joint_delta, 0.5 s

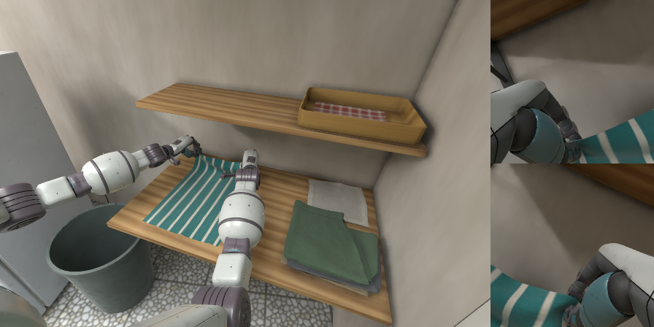R joints 54 10 -17 68 12 -24 13, 997 -131 868, 59 17 -79, 79 5 61, 0, tips 21 52 152, 29 70 154, 6 67 153. L joints 64 24 -45 66 1 -19 53, 1007 151 871, 59 -20 -78, -79 5 -61, 0, tips 21 -52 152, 30 -68 155, 5 -65 153. Torso joints 501. Base. Camera 142 -394 1504, 78 26 -57, 33 -94 2

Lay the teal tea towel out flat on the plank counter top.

R545493475397536515488500t502512496i500489496m500498499 L555480424387565537502501t502485495i499513495m500502499 B500500500
